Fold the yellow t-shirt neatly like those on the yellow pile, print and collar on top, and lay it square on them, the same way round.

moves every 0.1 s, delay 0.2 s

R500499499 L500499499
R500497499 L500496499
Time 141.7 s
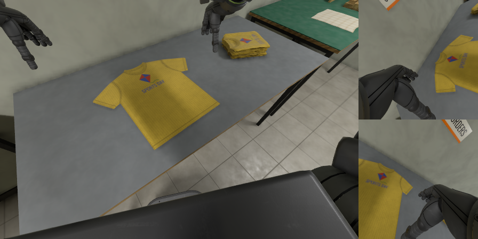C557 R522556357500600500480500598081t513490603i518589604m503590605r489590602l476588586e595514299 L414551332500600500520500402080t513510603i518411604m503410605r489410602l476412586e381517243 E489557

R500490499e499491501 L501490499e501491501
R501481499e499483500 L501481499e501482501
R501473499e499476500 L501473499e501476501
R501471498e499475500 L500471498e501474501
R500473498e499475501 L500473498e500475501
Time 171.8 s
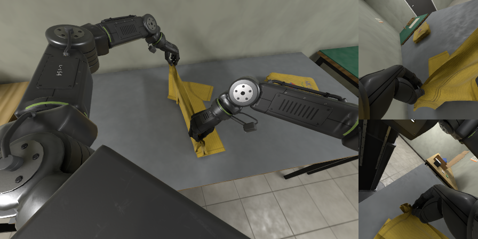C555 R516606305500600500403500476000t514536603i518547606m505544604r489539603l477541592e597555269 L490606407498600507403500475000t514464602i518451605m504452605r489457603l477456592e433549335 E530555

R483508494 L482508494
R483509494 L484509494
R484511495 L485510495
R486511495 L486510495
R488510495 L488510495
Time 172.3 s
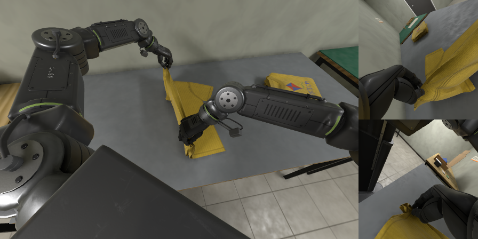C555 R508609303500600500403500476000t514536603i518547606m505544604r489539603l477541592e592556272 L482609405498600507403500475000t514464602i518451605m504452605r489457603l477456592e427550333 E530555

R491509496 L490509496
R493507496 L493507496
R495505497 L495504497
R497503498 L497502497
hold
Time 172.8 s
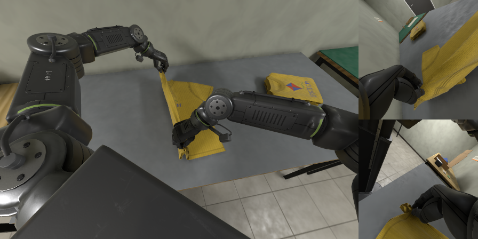C555 R503613301500600500403500476000t514536603i518547606m505544604r489539603l477541592e589559274 L477613403498600507403500475000t514464602i518451605m504452605r489457603l477456592e424552332 E530555

hold
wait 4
R500500498 L500500499
R499501498 L499501499
R498503497e497499502 L498502498
R497505497 L497504497
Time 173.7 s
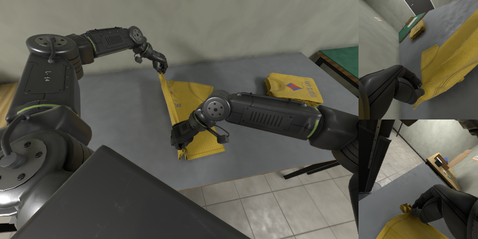C555 R502614301500600500403500476000t514536603i518547606m505544604r489539603l477541592e588559275 L476614403498600507403500475000t514464602i518451605m504452605r489457603l477456592e423552331 E530555

R496507497 L496506497
R495509497 L495509497
R493511496 L493511497
R491513496 L492513496
R490514495 L490513496
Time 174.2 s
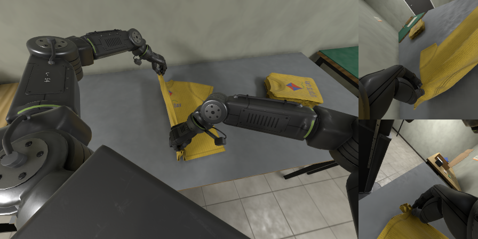C555 R500617301500600500403500476000t514536603i518547606m505544604r489539603l477541592e587560276 L474617403498600507403500475000t514464602i518451605m504452605r489457603l477456592e423554331 E530555

R489515495500500500500 L489514496
R489515495 L488514496
R488515495 L488514496
R488514495 L488514495
R488514495 L488513495
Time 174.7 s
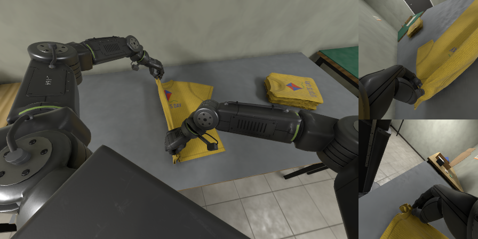C555 R496623299500600500403500476000t514536603i518547606m505544604r489539603l477541592e584564277 L470623402498600507403500475000t514464602i518451605m504452605r489457603l477456592e421556330 E530555

R487513495 L487513495e498504498
R486512495 L486512495e498502498
R486512495 L485511495e498503499
R485511495e487518501 L485510495
R484510494e488524498 L484509495
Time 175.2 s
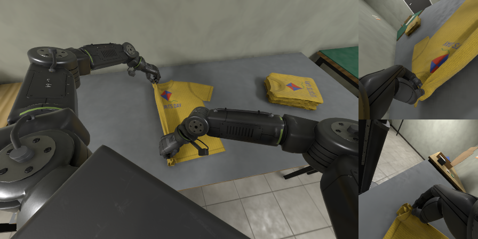C555 R491629298500600500403500476000t514536603i518547606m505544604r489539603l477541592e579567279 L465629400498600507403500475000t514464602i518451605m504452605r489457603l477456592e419558329 E530555

R484508494e487527497 L484508495
R483508494500500500500e487526496 L484507494
R483507494e485525496 L483506494
R483506494e485522497 L482505494
R483504494e485517498 L483504494
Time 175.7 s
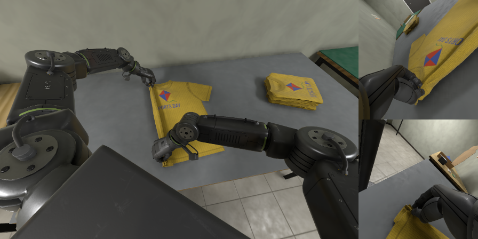C555 R484634296500600500403500476000t514536603i518547606m505544604r489539603l477541592e574576278 L458634399498600507403500475000t514464602i518451605m504452605r489457603l477456592e417560327 E530555

R485504495e486515498 L485503495
R486502495e487513498 L487502495
R489502496e489513497 L489501496
R491501496e491511497 L491501497
R494501497e493511496 L493500497
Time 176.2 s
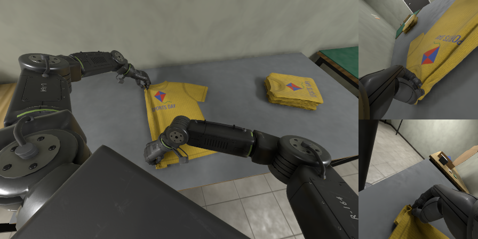C555 R477636294500600500403500476000t514536603i518547606m505544604r489539603l477541592e568584277 L451636397498600507403500475000t514464602i518451605m504452605r489457603l477456592e414561325 E530555

R496500497e495510496
L498499498
hold
hold
hold
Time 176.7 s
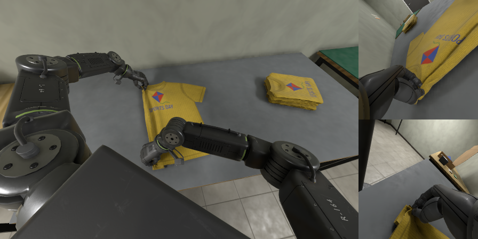C555 R474636294500600500403500476000t514536603i518547606m505544604r489539603l477541592e565588276 L448636396498600507403500475000t514464602i518451605m504452605r489457603l477456592e413561324 E530555

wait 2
R498501499 L498500498
R496502499e494508497 L496500497
R494502498e491512495 L494501496
R493501497500499500500t504534478e491512495 L493500496t504468480i498524489
R493501497t502526486i498482492m499494497r500503500l499503500e491510495 L493500496t502476486i498518492m500507496r500498500l500497500
R493500497t500510496i499493496m499499499r500507500l499506500e491509496 L493499497t500493497i499508497m500502499r500495500l500496500
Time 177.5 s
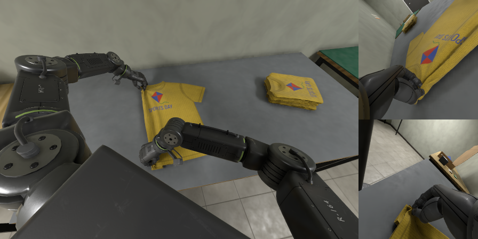C555 R473637294500600500403500476000t514536603i518547606m505544604r489539603l477541592e564590275 L447637396498600507403500475000t514464602i518451605m504452605r489457603l477456592e412561324 E530555

R494500497t498491501i499506499m499509501r499516501l499516501 L494499497t498510501i499496499m500494500r500488500l499488500
R495500497t499495501i500501499m499504501r500507500l500506500 L495499498t497508502i498499500m500499500r501494500l500494500
R496500497t498488502i500506500m499509501r500507499l501508500 L496499498t498514502i499493500m500493500r501492500l500492500
R496499498t499492501i500503500m500503500r501501499l501502499 L496499498t499508501i500497500m500498500r500498500l501497500
R496499498t500489500i500508500m500507500r500507500l500508500 L496499497t500509500i500492500m500493500r500493500l501493500
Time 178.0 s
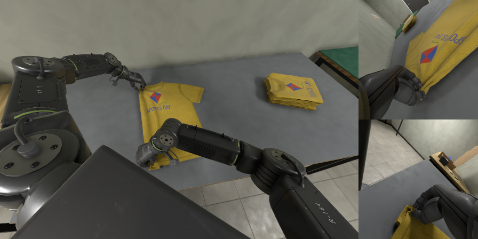C555 R470637293500600500403500475005t513532604i518549605m504550605r489551603l476552593e561593273 L444637395498600507403500475008t513469603i518449605m504448605r489448603l476448592e411561323 E530555

R496499498t500495500i500502500m500501500r500502500l500502500e494506497 L496499497t500501500i500499500m500499500r500498500l500497500
R496500497t500493500i500506500m500505500r500507500l500507500 L496499497t500505500i500494500m500494500r500493500l500493500
R495500497t500498500i500502500m500502500r500503500l500503500 L496498497t500501500i500498500m500498500r500498500l500497500
R494499497t500494500i500508500m500508500r500509500l500509500 L494498497t500507500i500492500m500492500r500492499l500492500
R493498497t501498500i500502500m500502500r500502500l500502500 L493498497t500501500i500499500m500498500r500499499l500498500
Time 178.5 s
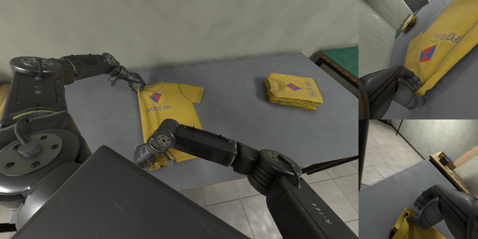C555 R468637292500600500403500475022t512521604i518555605m503555605r489555602l477557592e559595273 L442637395498600507403500475023t512479605i518443605m504443605r490443603l477441592e410561323 E530555

R492498497t501493500i500507500m500507500r500506500l500506500 L492497496t500506500i500494500m500494500r500494500l500494499
R491498496t501492500i500508500m500508500r500507500l500507499 L491497496t500507500i500494500m500494500r500493500l500494499
R490497496t500493500 L491496496m500494500
R490497496r500505500 L490496496r500496500l500496500
R490495496t500499500 L490494496
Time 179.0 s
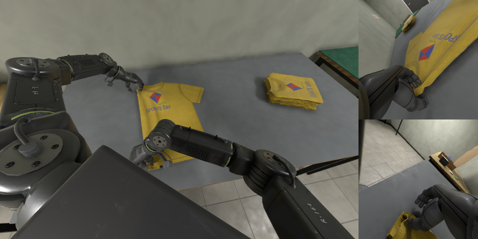C555 R465637292500600500403500475038t513513604i518564605m503564606r489564602l477566592e556595273 L439637394498600507403500475038t512486605i518435605m504435605r489435602l477433592e409561321 E530555

R491493496 L491493496
R492491496 L492490496
R494488497 L494488497
R496485498 L496484497
R499482499 L499482498
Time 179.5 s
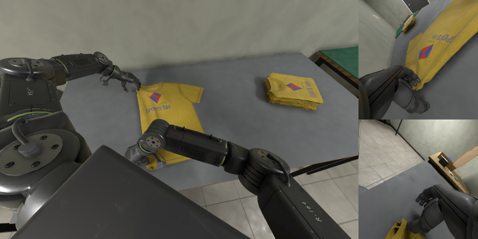C555 R461635290500600500403500475047t513510604i518569605m503569606r489569602l476570591e553594274 L435635393498600507403500475045t512490605i518432605m504432605r489431602l477429592e407560320 E530555

R502480500 L503479499
R506479500 L506478500
R511478501 L511476501
R515478502e514485507 L515477502
R518480503e518479509 L518479503
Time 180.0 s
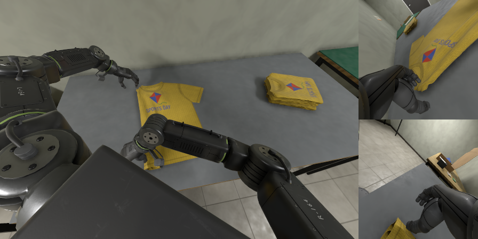C555 R461628291500600500403500475047t513510604i518569605m503569606r489569602l476570591e553591276 L435628393498600507403500475045t512490605i518432605m504432605r489431602l477429592e404557318 E530555

R519482503e519480508 L519482503
R519486504e518480507 L519486503
R517490503e517481506 L518489502
R512494502e512486504 L512493501
Re506492502 L507496500
